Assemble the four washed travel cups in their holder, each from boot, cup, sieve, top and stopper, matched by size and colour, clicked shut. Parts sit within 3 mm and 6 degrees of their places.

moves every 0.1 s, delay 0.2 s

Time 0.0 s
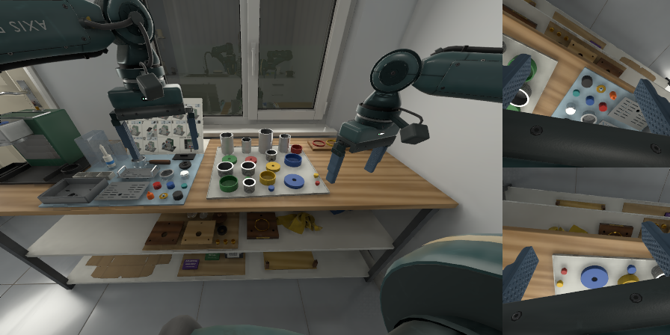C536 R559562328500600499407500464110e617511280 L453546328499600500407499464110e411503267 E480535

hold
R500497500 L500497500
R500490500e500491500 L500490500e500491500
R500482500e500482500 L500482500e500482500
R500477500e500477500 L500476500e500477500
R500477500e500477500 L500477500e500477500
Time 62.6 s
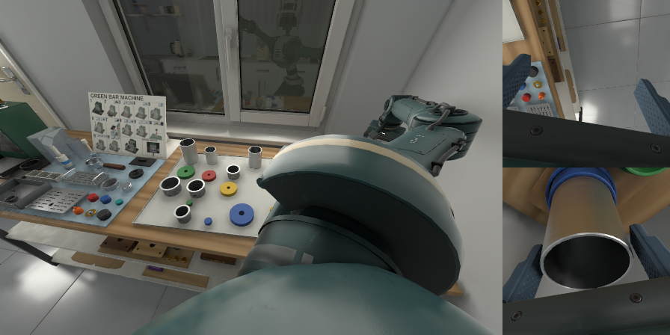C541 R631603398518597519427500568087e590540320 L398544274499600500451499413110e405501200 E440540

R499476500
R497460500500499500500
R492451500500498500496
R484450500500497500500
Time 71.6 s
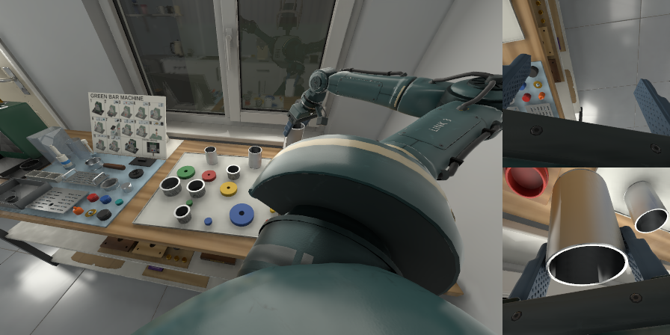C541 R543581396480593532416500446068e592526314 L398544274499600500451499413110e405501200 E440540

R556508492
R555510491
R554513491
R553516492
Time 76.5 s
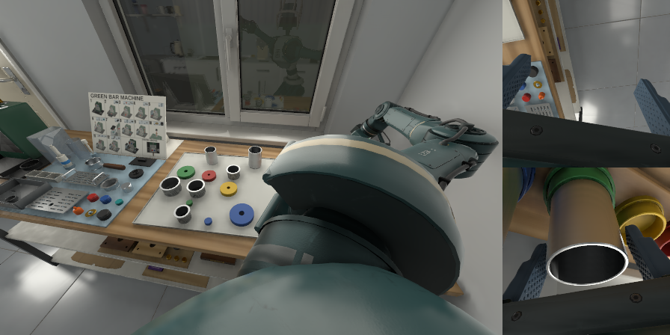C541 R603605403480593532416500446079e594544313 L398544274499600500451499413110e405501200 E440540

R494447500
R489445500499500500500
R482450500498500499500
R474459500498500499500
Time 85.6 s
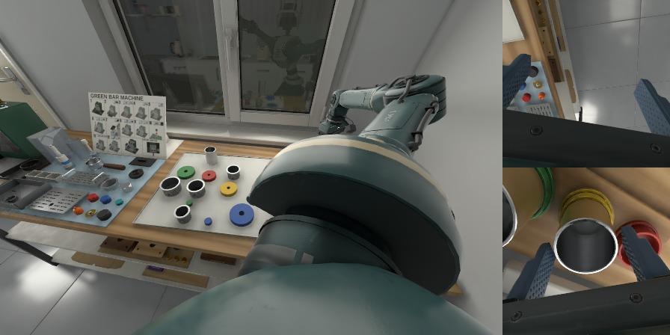C541 R581600404500600500416500446071e580527331 L398544274499600500451499413110e405501200 E440540

R494445499
R489450500
R483463501500499501500
R477482501
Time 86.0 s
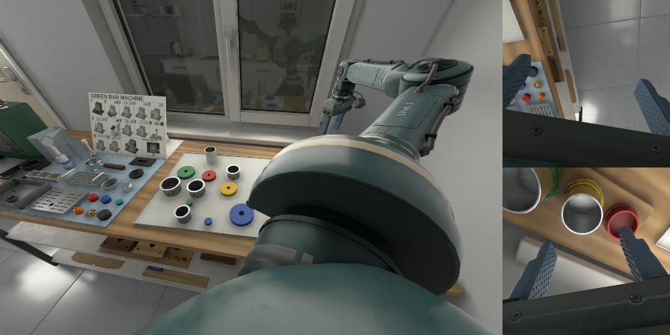C541 R578578404500600501416500446067e581521328 L398544274499600500451499413110e405501200 E440540

R467499502
R455508502501499501500
R446511502502498501500
R444512502502498501500
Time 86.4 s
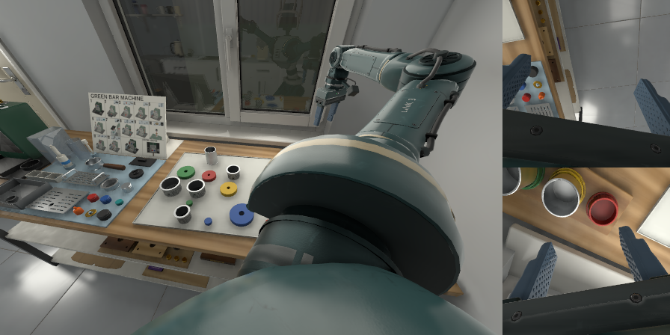C541 R565575404499600501416500445067e579520330 L398544274499600500451499413110e405501200 E440540

R443513502501498501500
R444513502501498502500
R444513502
R443512502501499502500
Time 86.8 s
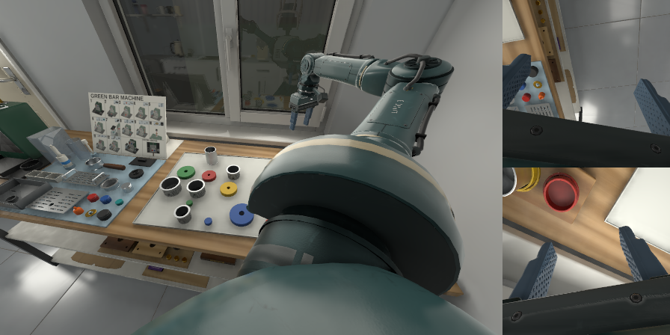C541 R544579405498600503418500443067e576522333 L398544274499600500451499413110e405501200 E440540

R443513502502498501500
R444513502502498501500
R444513502502498501500
R443512502501498502500
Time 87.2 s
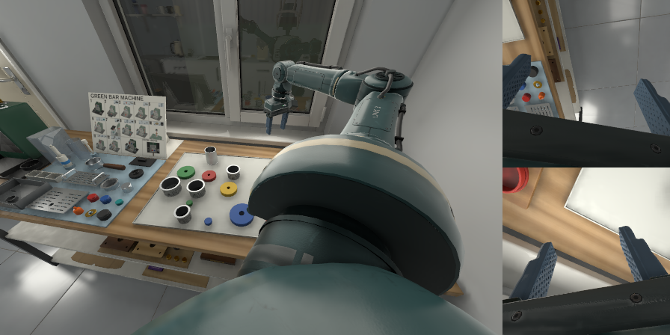C541 R521584405497600505419500441067e569529341 L398544274499600500451499413110e405501200 E440540

R443512502501498502500
R444512502502499501500
R444513502502499501500
R443513502502498501500
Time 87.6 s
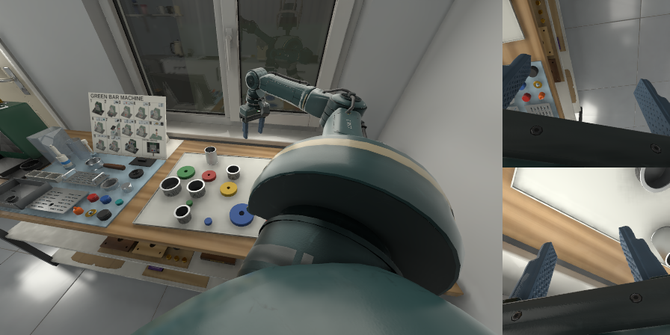C541 R495590406494600507421500439067e552545351 L398544274499600500451499413110e405501200 E440540

R444513502
R444512501502498501500
R445514501502498501500
R447517502502498501500
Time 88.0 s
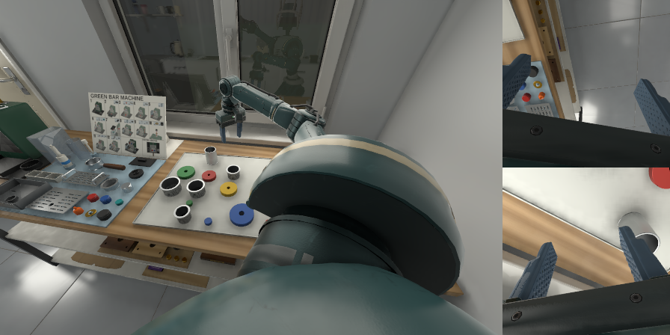C541 R471595406493599509422500437067e532555354 L398544274499600500451499413110e405501200 E440540

R456519501
R472519501501499501500
R487514501
R496508501
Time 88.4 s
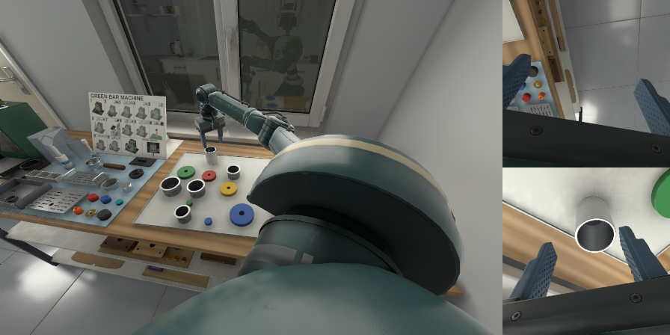C541 R454601406492599510423500436067e517558353 L398544274499600500451499413110e405501200 E440540

hold
hold
hold
R499505502
R497512504
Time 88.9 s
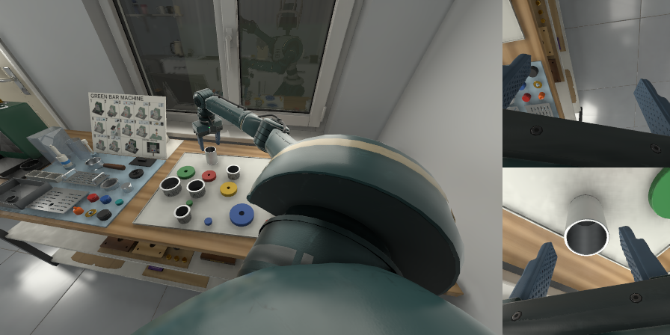C541 R452604407491599511423500436067e514559353 L398544274499600500451499413110e405501200 E440540

R496524506
R496531506
R498528504
R498519501
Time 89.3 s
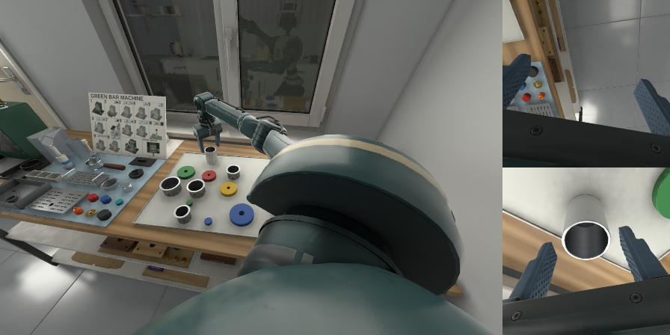C541 R451609408491599510423500436067e512561352 L398544274499600500451499413110e405501200 E440540

R499509500
R500503500
hold
R500500500500500500474
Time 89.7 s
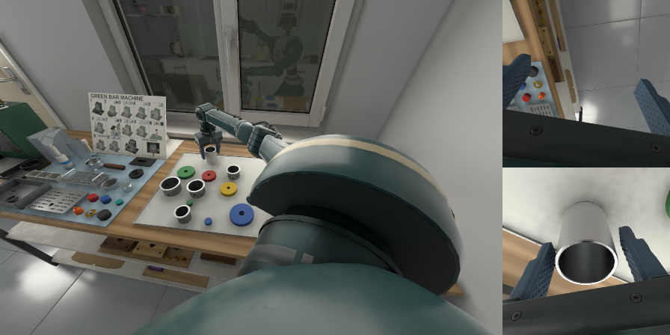C541 R450618409491599511423500436067e509563351 L398544274499600500451499413110e405501200 E440540

R500500500
hold
hold
hold
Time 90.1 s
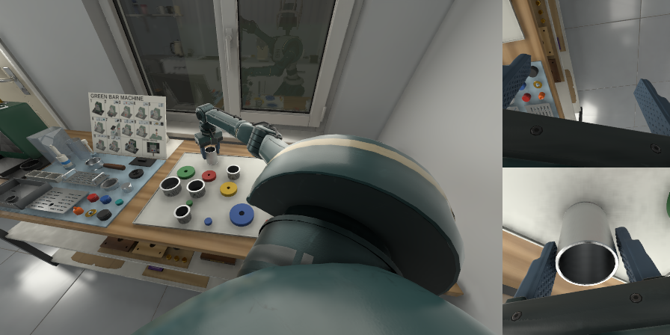C541 R451618409491599511423500436055e509563351 L398544274499600500451499413110e405501200 E440540

hold
R500498500
R501490500e504494503
R502480500e507490504
R509465500
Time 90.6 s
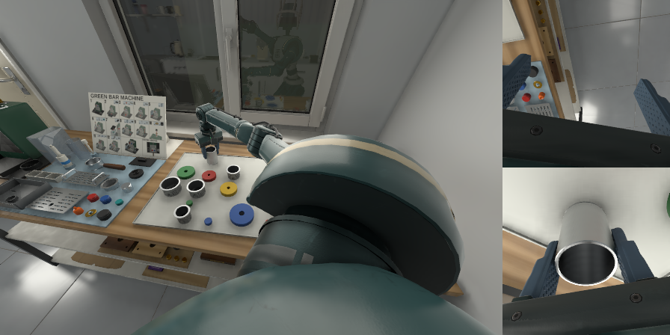C541 R451618409491599510423500436052e509563351 L398544274499600500451499413110e405501200 E440540

R517455500
R530455499
R540461499
R549471499
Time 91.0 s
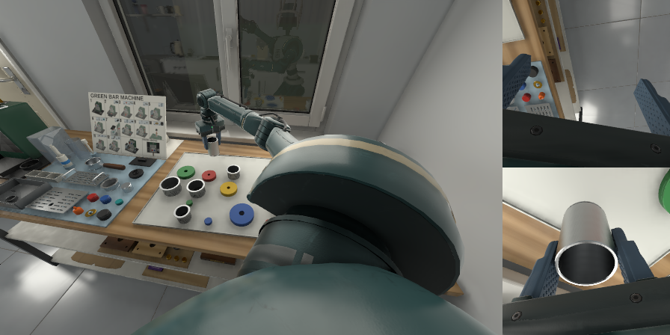C541 R458600409491599511423500436052e518557354 L398544274499600500451499413110e405501200 E440540

R553478499
R556484498
R557487498
R557491499
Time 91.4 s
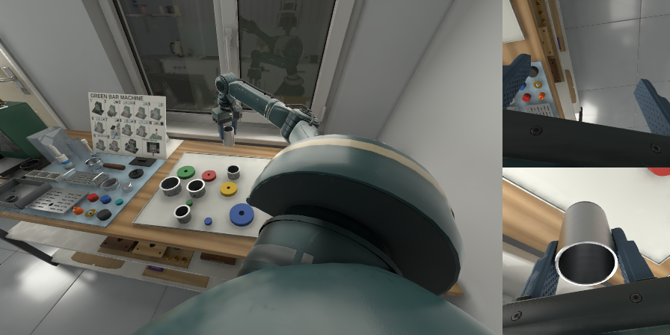C541 R476591409491599511423500436052e533554354 L398544274499600500451499413110e405501200 E440540

R558493499
R558496499
R558497499500500500500
R558500499e534463477
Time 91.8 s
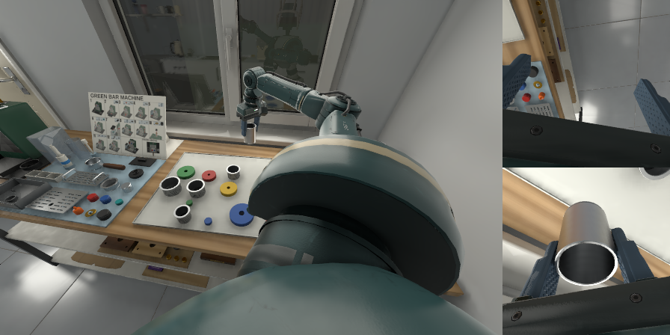C541 R503587408491599511423500436052e559540348 L398544274499600500451499413110e405501200 E440540

R558501499
R558505498
R557508498
R557513499
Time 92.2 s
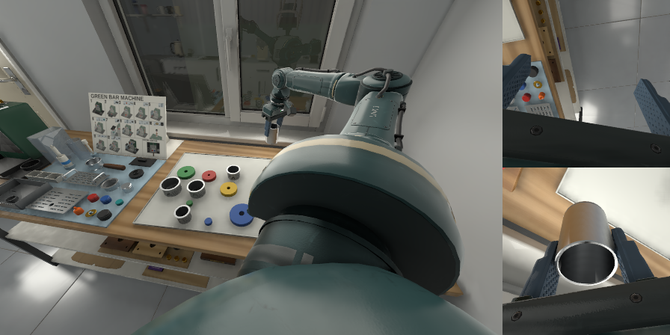C541 R524588408491599511423500436052e569529341 L398544274499600500451499413110e405501200 E440540

R555517499
R552523499
R546526499
R533525499
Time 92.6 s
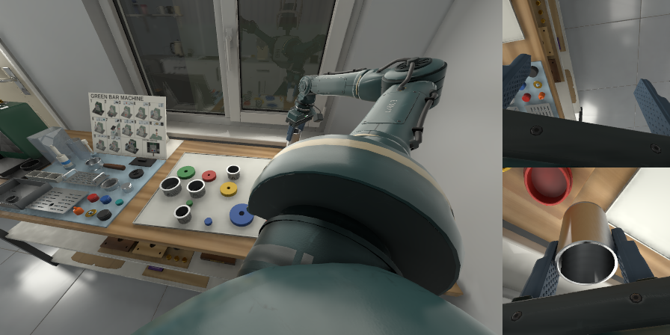C541 R549596408491599510423500436052e577523333 L398544274499600500451499413110e405501200 E440540

R518521499
R506512499
hold
hold
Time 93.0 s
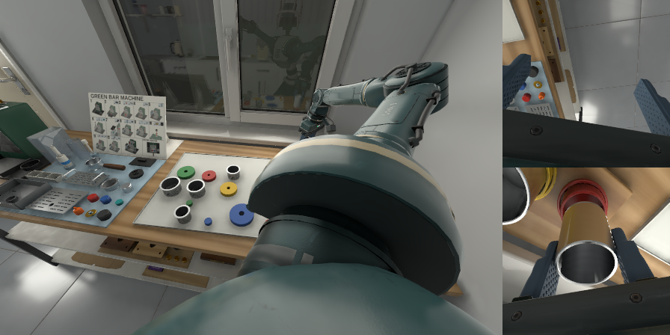C541 R559604408491599510423500436052e578524332 L398544274499600500451499413110e405501200 E440540

hold
R500504500
R500509501
R500511501
R500510500
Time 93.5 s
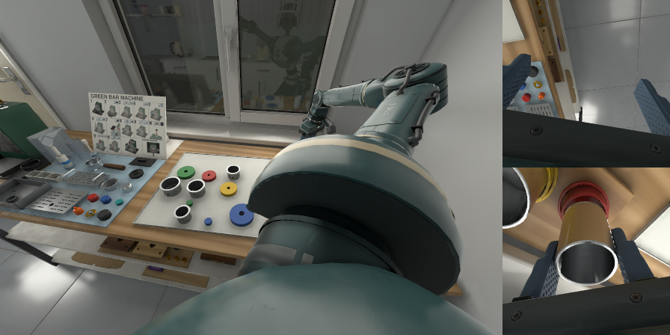C541 R559605408491599511423500436052e578524333 L398544274499600500451499413110e405501200 E440540

R500510500
R500510500
R500510500
R500510500
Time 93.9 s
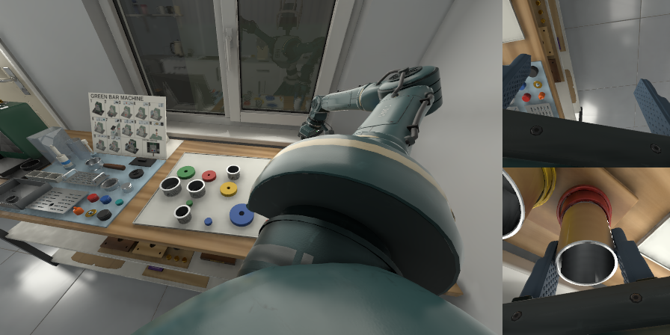C541 R559610408491599511423500436052e577526334 L398544274499600500451499413110e405501200 E440540

R500509500
R500508500
R500505500
hold
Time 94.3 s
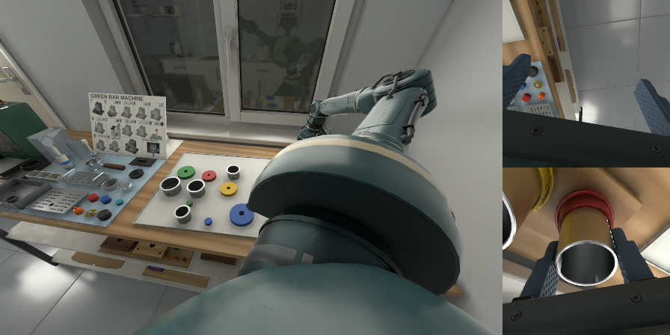C541 R559614408491599510423500436052e576528335 L398544274499600500451499413110e405501200 E440540

hold
R500502500500500500511
hold
hold
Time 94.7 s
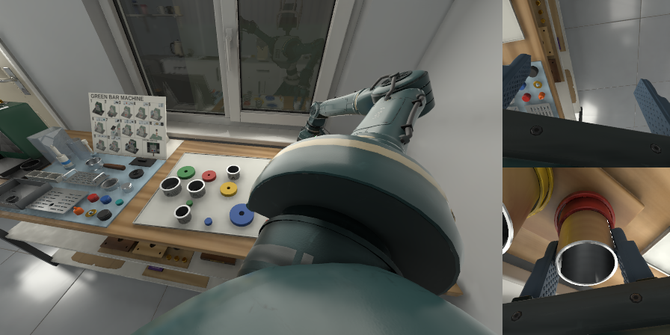C541 R559615408491599510423500436053e576528335 L398544274499600500451499413110e405501200 E440540

R500499500
R500498500
R500491500
R499480500
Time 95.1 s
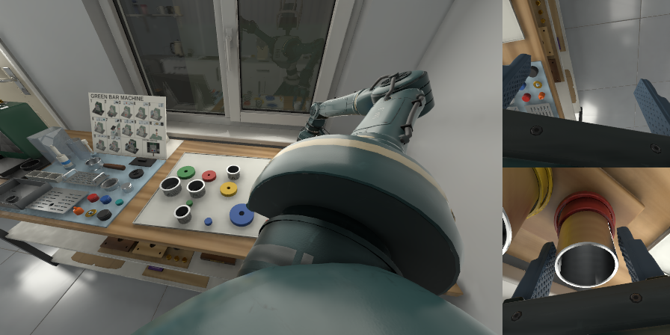C541 R559615408491599510423500436063e576528335 L398544274499600500451499413110e405501200 E440540

R498465501
R495453502500499500528
R490450504500498500500
R482455506500497501500
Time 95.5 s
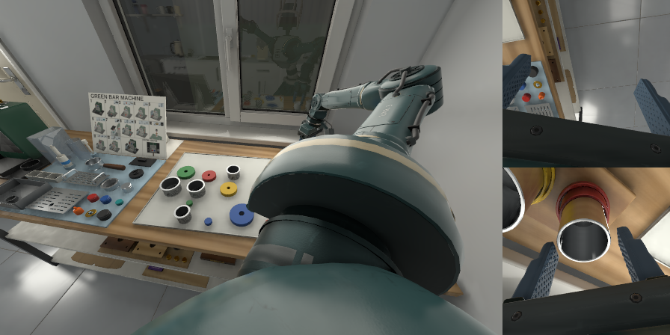C541 R558602408491599511424500435068e578524332 L398544274499600500451499413110e405501200 E440540

R472473509500496501500
R463490510500494501500
R453503504500492501500
R447507497501492501500
